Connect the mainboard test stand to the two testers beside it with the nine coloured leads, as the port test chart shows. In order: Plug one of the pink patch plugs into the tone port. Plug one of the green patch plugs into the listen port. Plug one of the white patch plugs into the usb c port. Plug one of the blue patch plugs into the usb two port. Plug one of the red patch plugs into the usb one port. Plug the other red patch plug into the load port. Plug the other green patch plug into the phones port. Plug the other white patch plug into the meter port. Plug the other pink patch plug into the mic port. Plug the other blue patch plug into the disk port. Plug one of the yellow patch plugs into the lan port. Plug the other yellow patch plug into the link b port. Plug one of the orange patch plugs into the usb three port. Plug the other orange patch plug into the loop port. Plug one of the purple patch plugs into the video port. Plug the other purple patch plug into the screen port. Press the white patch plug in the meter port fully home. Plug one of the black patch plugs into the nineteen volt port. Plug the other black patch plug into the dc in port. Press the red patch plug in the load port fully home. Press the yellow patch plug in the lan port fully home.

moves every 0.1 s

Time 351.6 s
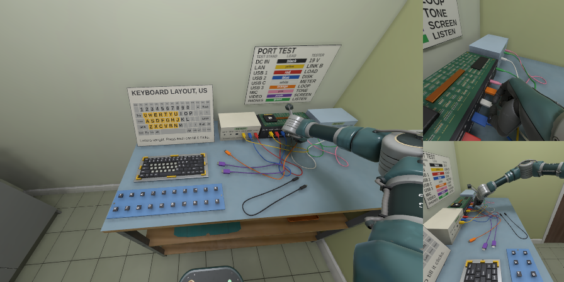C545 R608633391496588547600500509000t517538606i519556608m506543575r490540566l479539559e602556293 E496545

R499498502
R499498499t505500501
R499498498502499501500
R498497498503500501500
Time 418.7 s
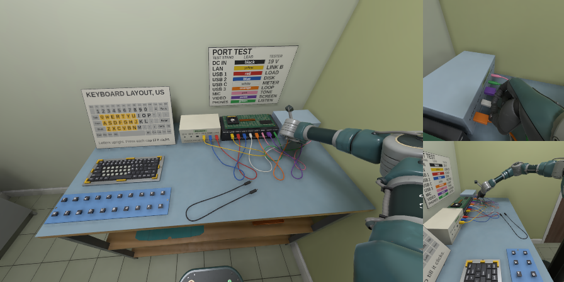C545 R608632390501584554600497501000t516542606i520551607m506545563r490542556l478541551e602556292 E496545

Rt501497500i499504500m500499508r500496507l501498507
Rt501495501i498506501m500501508r500499508l501498507
Ri497507502m500500506r500500504
Ri498503501m500499505r500501503l500500502
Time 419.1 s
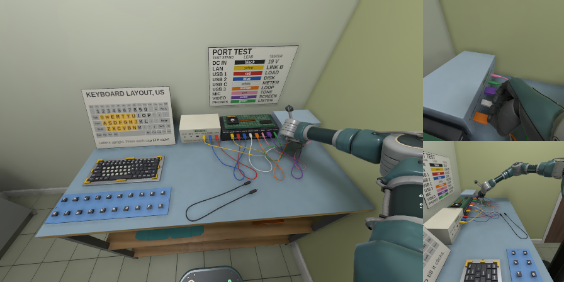C545 R608632390501584554600497501000t517538606i519557608m506544572r490540565l479539559e602556292 E496545

Rt500499500i499501500m500499503l500500501
R500498499i500499500r500500501
hold
R500498499
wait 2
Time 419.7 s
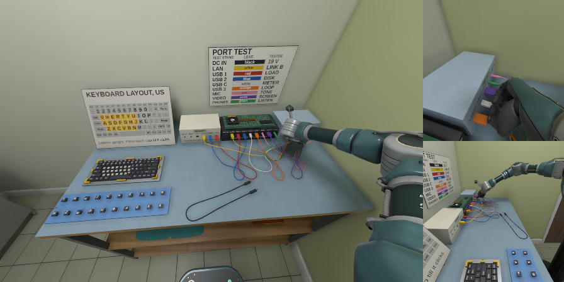C545 R608632390501584554600497501000t517537606i518557608m506544574r490540566l479539559e603556292 E496545

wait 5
R499500499
hold
R499500500
hold
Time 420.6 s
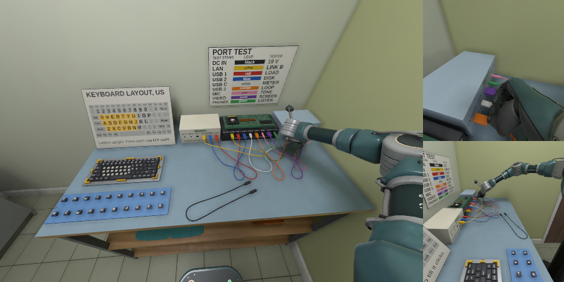C545 R608632390501584554600497501000t517537606i518557608m506544574r490540566l479539559e602556292 E496545

R499499500500500501500
R499499501
R499499501500500499500
R499499502500500497500
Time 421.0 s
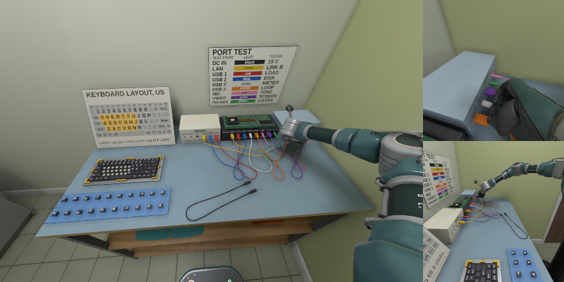C545 R608632391502584554600497501000t517537606i518556608m506544574r490540566l479539559e602556293 E496545

R499499502500501498500i500501500
R499499502500501501500
Ri500501500
hold
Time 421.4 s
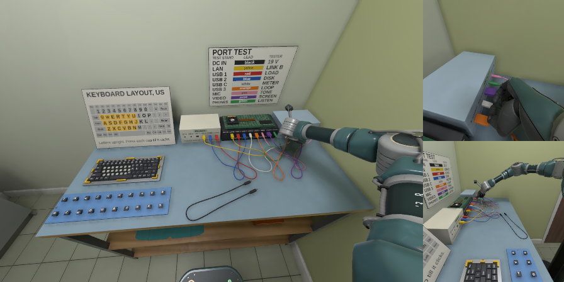C545 R608632391502584554600498500000t517537606i519557607m506544574r490540566l479539559e601556294 E496545

hold
R499499500500499500500
R499499497500498500500t501499501
R499499495
R500499493500498501500
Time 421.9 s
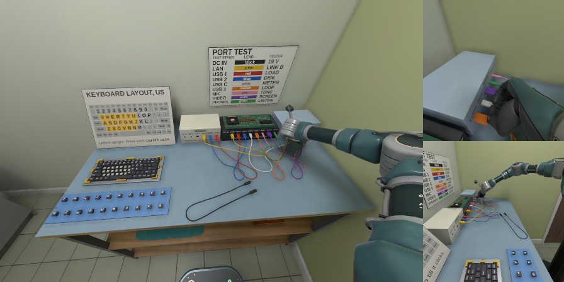C545 R608632390501584554600498501000t518537607i519557608m506544574r490540566l479539559e602556292 E496545

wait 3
Rt500500499
Rt500501499
Rt500503498i500497499m500500499r500500499
Rt500501500i500499500m499500500r500500501
Rt500502499i501497499m500500499r500500499
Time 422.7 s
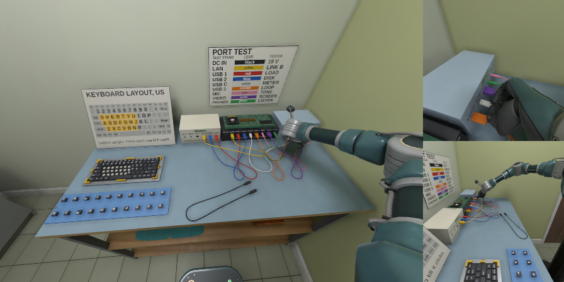C545 R608632389500584554600499502000t518539605i519555607m506544574r490540566l479539559e604555291 E496545

Rt500499501i500500501m500500501r500500501
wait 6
R499500499501499500500
R499501499
R499502499500499501500
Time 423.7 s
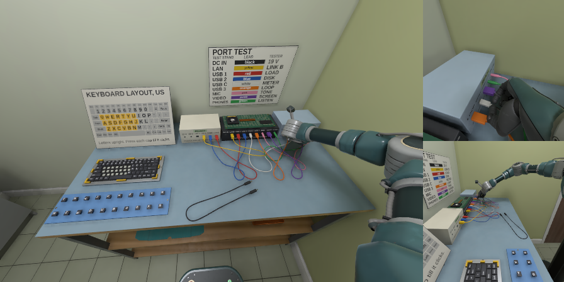C545 R608633389499584555600499503000t518538606i519556608m506543575r490540567l479539559e604556291 E496545

R498502499500499501500
R498502500500499501500
R498501501t499500500
hold
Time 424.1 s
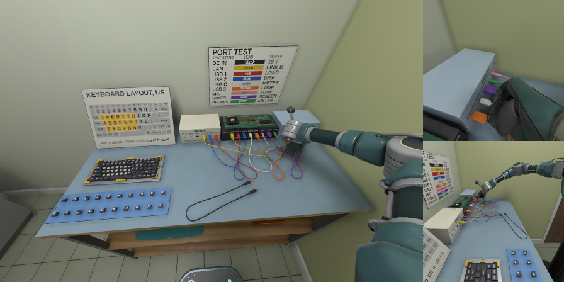C545 R608634390498584554600500504000t518538606i519556608m506543575r490540567l479539559e604556291 E496545

R499499500
hold
Rm500500499
Ri500500499
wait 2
R499499500
R499499501t501500501m500500501
hold
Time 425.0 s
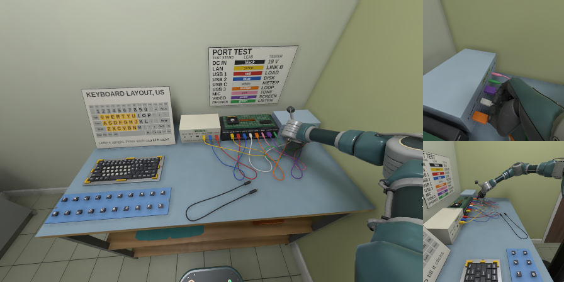C545 R608633390498584554600500504000t517538606i519556607m506544574r490540567l479539559e604556291 E496545

R498499502i500501501
hold
R499498503
R499498503500500501500t501499500i499501501m499500500
R499497504
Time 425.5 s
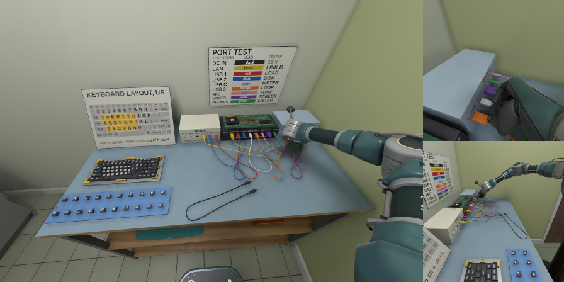C545 R608633390497584554600501504000t517538607i519556607m506543575r490540567l479539559e603556292 E496545

R499497504501500499500t502499500
R498497504501500497500
R497498504500501499500i499501502
Rm501500500
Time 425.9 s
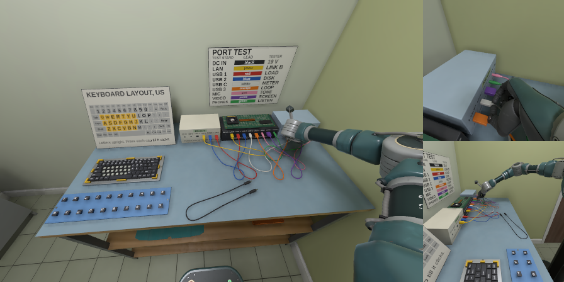C545 R608633391499584554600499504000t517538606i519556607m506543574r490540567l479539559e602556293 E496545

hold
R497498504501500501500i499502502
Rt503500501
hold
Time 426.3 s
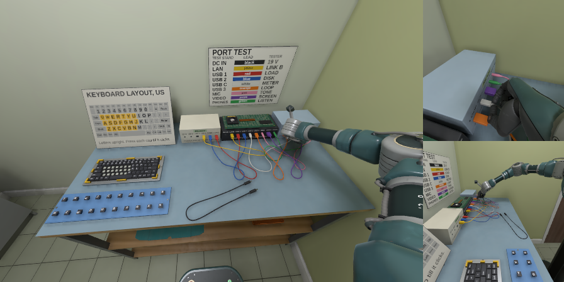C545 R608633391499584554600500502000t517538606i519556608m507543574r490540567l479539559e602556293 E496545

hold
R498497504500500498500t503499501
hold
R498497505500500501500
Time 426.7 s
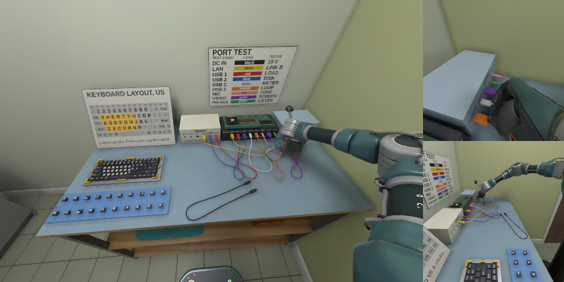C545 R608633391500584554600498502000t517538606i519556608m507543574r490540567l479539559e602556293 E496545

R498498505501499504500i499502501
R497498505501499501500
R497498505500500497500
R497498506500500499500
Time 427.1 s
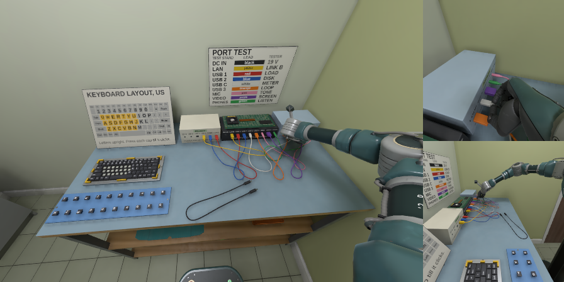C545 R608633391500584554600499502000t517538606i519556608m507543574r490540567l479539559e602557293 E496545

R497497506500500503500
Rt504499502
R497498506501500500500
R497498506501499498500m499500500
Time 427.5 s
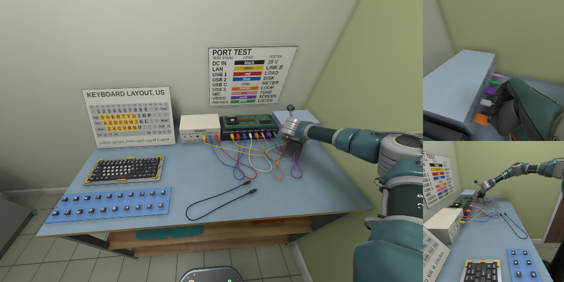C545 R608633392499584554600501501000t517538606i519556608m507543574r490540567l479539559e602557293 E496545

Rt504498502
hold
hold
R498498503
R499497500
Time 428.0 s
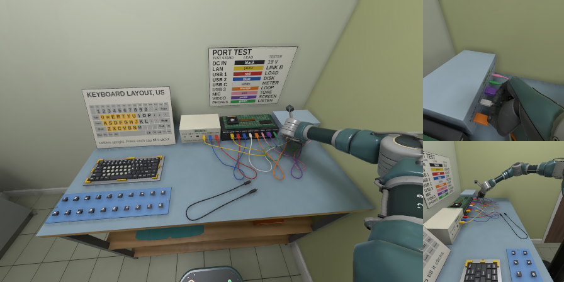C545 R608633391499584554600500502000t517538606i518557608m506543574r490540567l479539559e602557293 E496545

R499495498t504498502
R498492497t504498502
R497486495i500499499
R495481492499499500500t501500501
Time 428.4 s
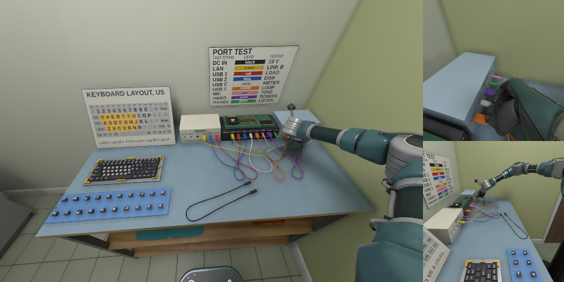C545 R608629389499584554600500502000t521536608i518557609m506543574r490540567l479539559e604555290 E496545

R489480487496498500500t497501499e506487492
R483480485494497500500e504485494
R482483486494496500500
R485487488495496500500t499501499
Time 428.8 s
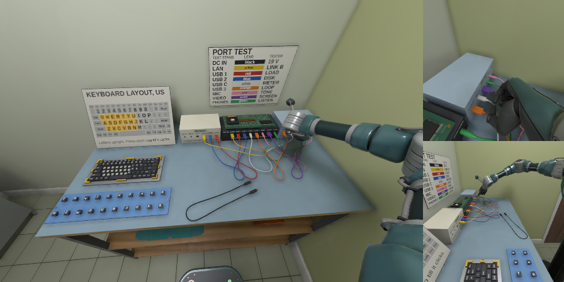C545 R602622384497588548600500507000t518537607i518557608m506543574r490540567l479539559e606550287 E496545

R491492493
hold
hold
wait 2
R488499498
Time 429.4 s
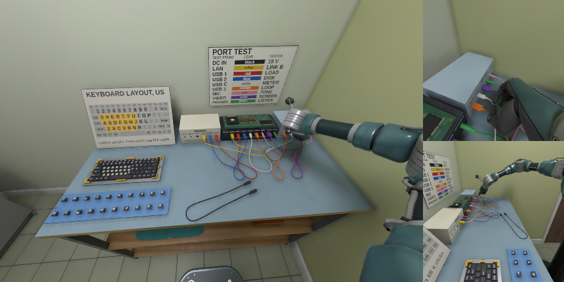C545 R600621383496588547600500508000t518538606i518557608m506543574r490540567l479539559e607549287 E496545

R474499497
R457500496
R446501495
R440502494
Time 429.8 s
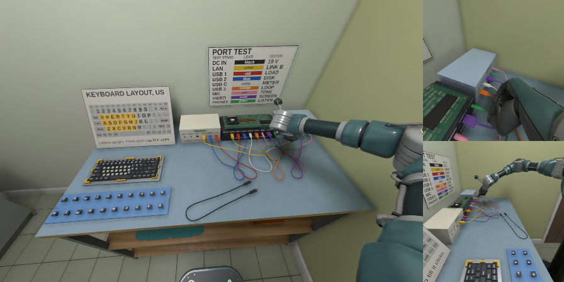C545 R585621381496588547600500508000t518538606i518557608m506543574r490540567l479539559e603549292 E496545

R438502494
R437502494e470500527
R437501495e465498528
R439503496e463501527
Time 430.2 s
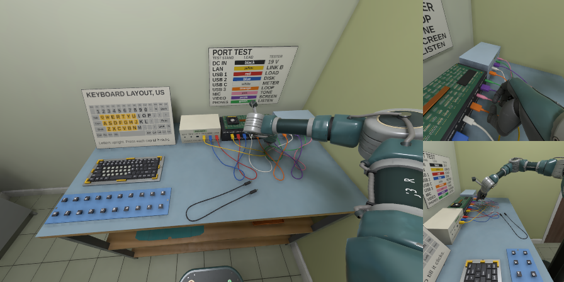C545 R563622380496588547600500508000t518538606i518557608m506543574r490540567l479539559e591549302 E496545

R444506498499501500500e462507525
R453510503499502501500
R462513506500503502500
R476516506
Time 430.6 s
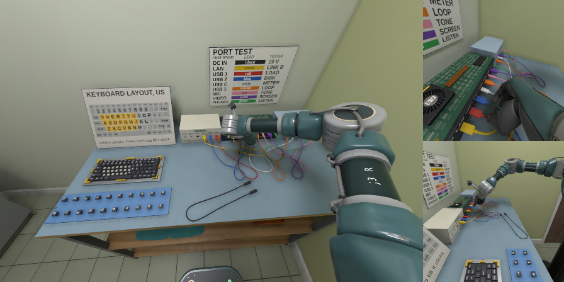C545 R541626380497589546600501505000t518538606i518557608m506543574r490540567l479539559e577552311 E496545

R487517505
R495515504
R498510504
R499505502
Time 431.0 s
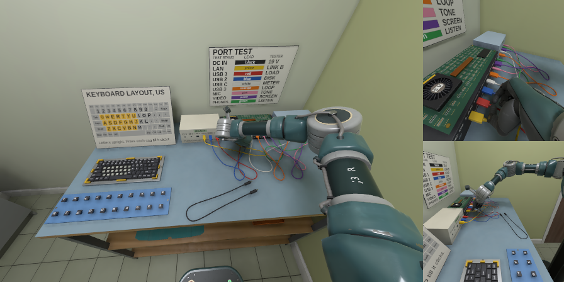C545 R537633382497588547600502504000t518538606i518557608m506543574r490540567l479539559e572556313 E496545

R499501501
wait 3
R499500500
R499501500
R498501501
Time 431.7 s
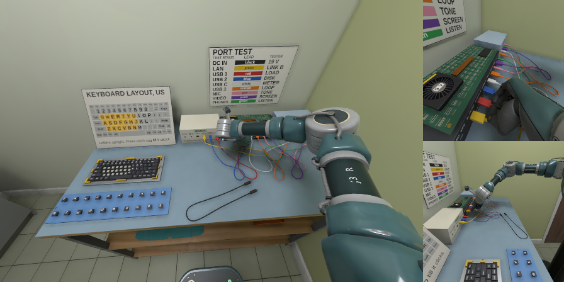C545 R537633383496588547600502505000t517538606i518557608m506543574r490540567l479539559e571556313 E496545

R498500501t501499501
R499499502500501501500i500499500
R499499502500501502500
R499498503500501499500
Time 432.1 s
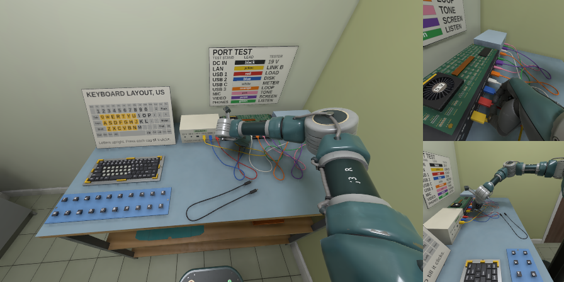C545 R537633384496588547600503504000t517538606i518557608m506543574r490540567l479539559e571557313 E496545

R499498503500501496500
R499498504501501499500t502499500
R499498504501501503500
R499498505i500499499
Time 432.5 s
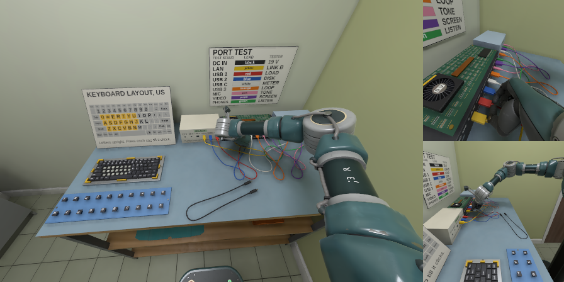C545 R537633384497588547600502503000t517538606i518556608m506543574r490540567l479539559e571557314 E496545

R499499505500501499500
R498499505i500499500
Rt501500500i500498500r500500499
Rt502504499i501496499m500500497r500500497l500501498
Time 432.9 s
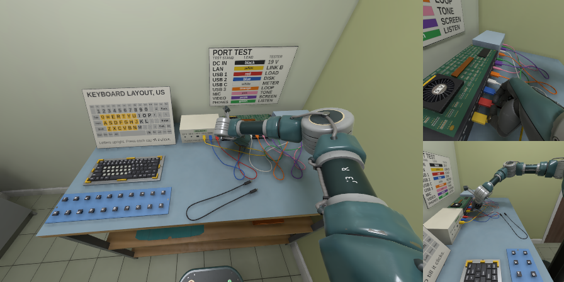C545 R537633385498589546600502502000t517538605i519556607m506543574r490540567l479539559e569557315 E496545

Rt502507497i502493497l501500497
Rm500500497r500500497l501501497
Rm500500497r500500497l501501498
R498497505t501503498i500495498l500500498
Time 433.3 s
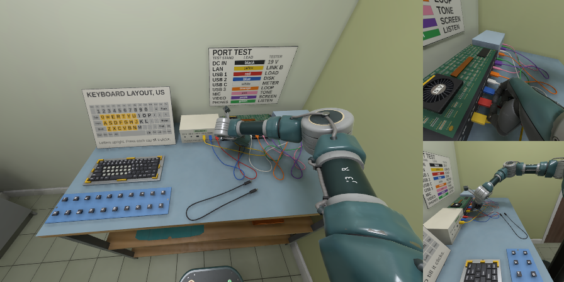C545 R537633385498589546600502501000t518540604i520555606m506543570r490540562l479540556e569557315 E496545

R499498503t500501499i499498499m500500499r500500499l501500500
R499498501t500496501i499503501m500500503r500500502l500500502
R500499499t500493503i499506502m500500505r500501504l500499504
R500499497t500493503i499507502m500499503
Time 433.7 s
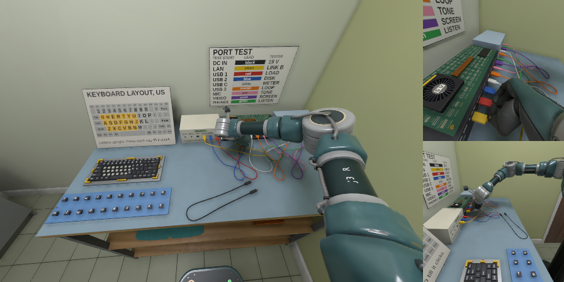C545 R537633384498588547600502502000t517538605i519557606m506543572r490540564l479539557e570557314 E496545

Rt501493502i499506502m500500502r500500502l500500502
R499498498t501494502i499504501l500500501
R499494497m500501501
R499489495
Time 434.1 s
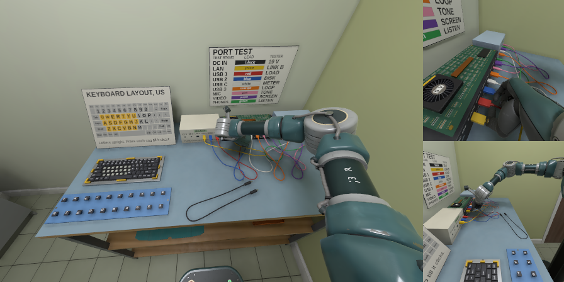C545 R537633383498588547600502502006t518532607i518562608m506543574r490540566l479539559e571556313 E496545

R496485492t500500499i500499500
R492482490500499499500t499502499
R486482486500497499500
R482482484500496499500t500502500
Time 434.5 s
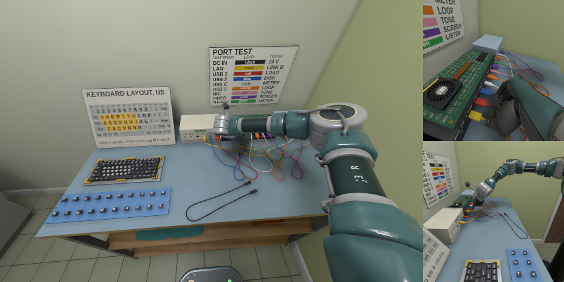C545 R535627380498588547600501503006t517532606i518562608m506544574r490540566l479539560e572552313 E496545

R483485485500496499500
R486489489500497499500
R492494494
hold
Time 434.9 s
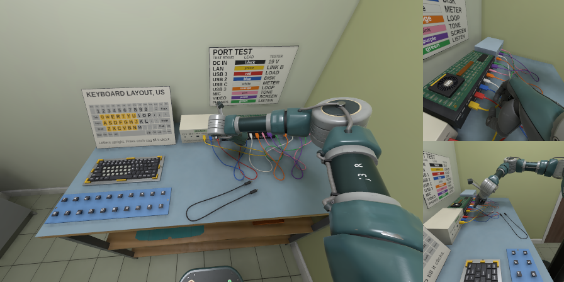C545 R529621375496588547600500508005t517533607i518562608m506544574r490540566l479539560e571550313 E496545

hold
hold
hold
B500503500
B500513500
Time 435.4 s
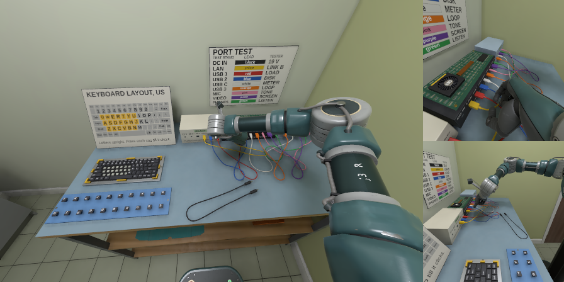C545 R529621375496588547600500508005t518533607i518562608m506544574r490540566l479539560e571550313 E496545

B500526500
B500540501
B500552501
B500561501
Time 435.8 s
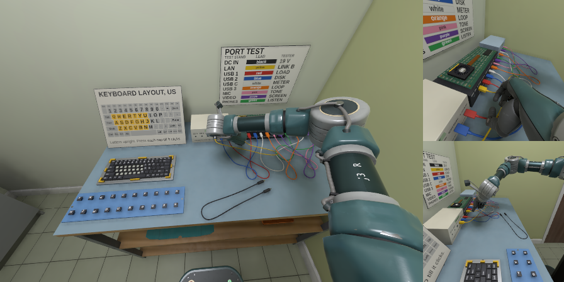C545 R528621375496588547600500508005t518533607i518562608m506544574r490540566l479539560e573550313 E496545

B500565501
B500566501
B500563501
B500558501
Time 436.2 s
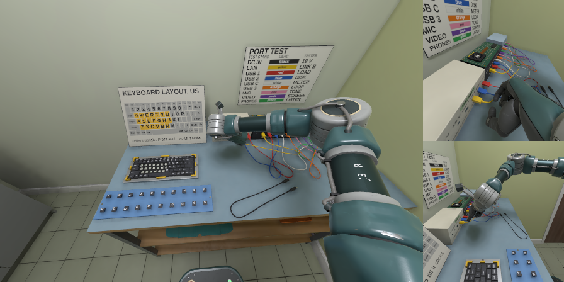C545 R529621375497588547600500508005t518533607i518562608m506544574r490540566l479539560e575550313 E496545

B500550501
B500540500
B500527500
B500512500
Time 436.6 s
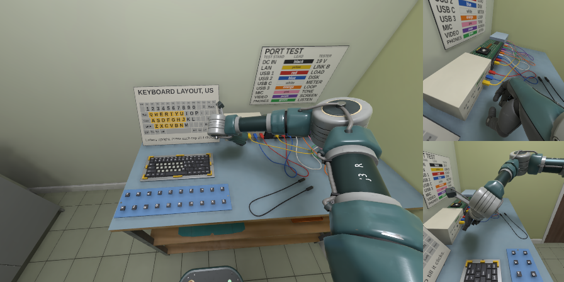C545 R530621375497588547600500508005t518533607i518562608m506544574r490540566l479539560e574550313 E496545

hold
hold
hold
hold
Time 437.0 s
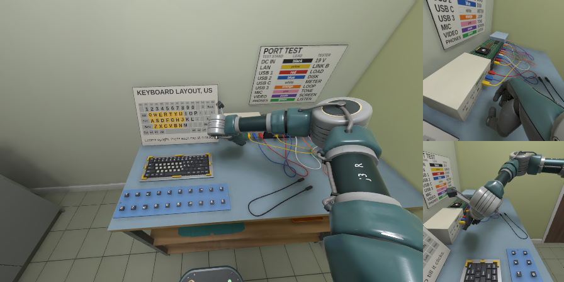C545 R529621375496588547600500508005t518533607i518562608m506544574r490540566l479539560e571550313 E496545

hold
hold
hold
hold
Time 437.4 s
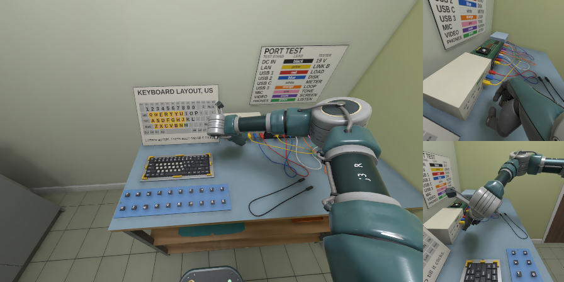C545 R529621375496588547600500508005t518533607i518562608m506544574r490540566l479539560e571550313 E496545

R510500500t500503500i501495500
R522501502i501494500
R535502504t500503500
R542502505t500502500
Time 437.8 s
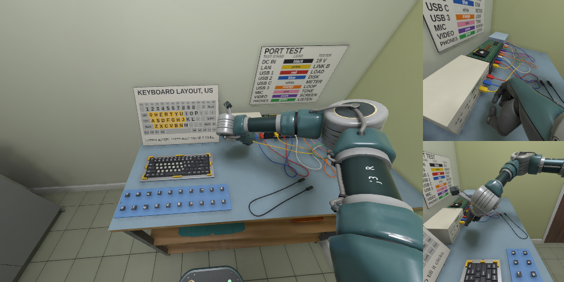C545 R537622376496588547600500508000t518536607i519557608m506544574r490540566l479539560e577550310 E496545

R545502506t500498499i500499499
R544503506500501500500t500501498i500496498m500500499r500500499l500500499
R540505507t500500499i500500499m500500499r499500500l500501500
R536507508501501501500i500498499
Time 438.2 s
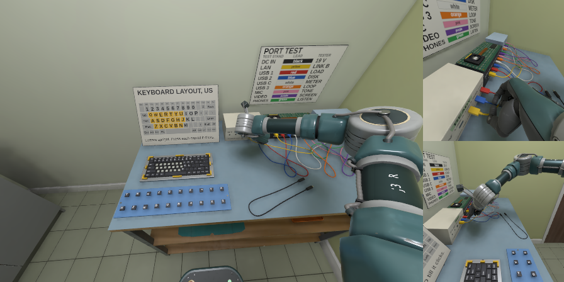C545 R557624380496589546600500507000t518536605i519555607m506544573r490540566l478539559e588550305 E496545

R532509509501501501500t501505498i501496498m500500498r500500498l500500498
R528511508500501502500t501508496i501493496m500500497r500500497l501500497
R518514506500501501500t500500501i500503501m500500502r500500501l501500501
R509515505m500500502r500500502l500500502
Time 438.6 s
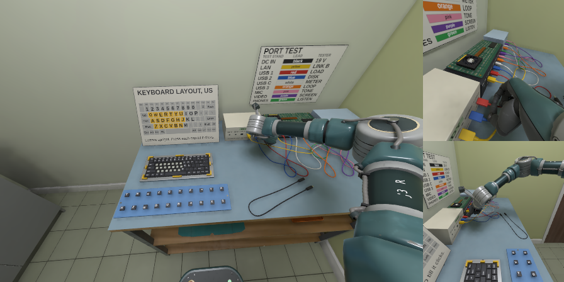C545 R567629383495588547600503506000t518539605i519554606m506543573r490540565l479539558e592553301 E496545

R502513504i499504502m500500502
R500509504m500500501
R499504502
R499501500
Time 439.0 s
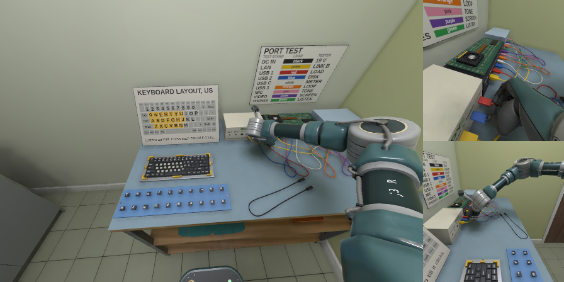C545 R568633385495588547600502505000t518538606i519557607m506543574r490540566l478539559e591555303 E496545

Rt500500501
R499500499
hold
hold
hold
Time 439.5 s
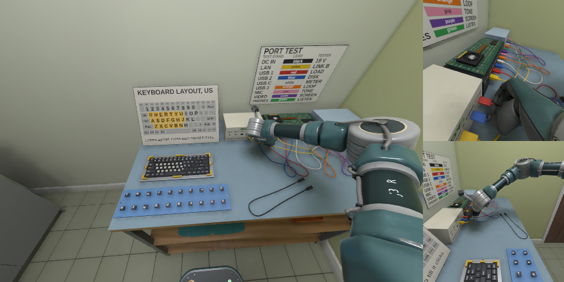C545 R568633385495588547600502506000t518538606i519557608m506543574r490540566l478539559e591555303 E496545

R499500500
R499500501t499499501
hold
R499500501
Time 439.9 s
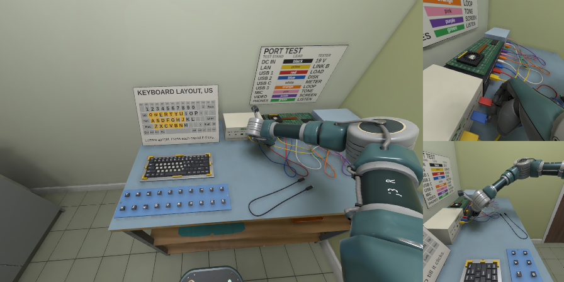C545 R567633386495588547600502505000t517538606i519557608m506543574r490540566l478539559e590555303 E496545

R498499502500500502500
R498499503t500498501
R498498503500500499500
R497498504500501496500i500500501
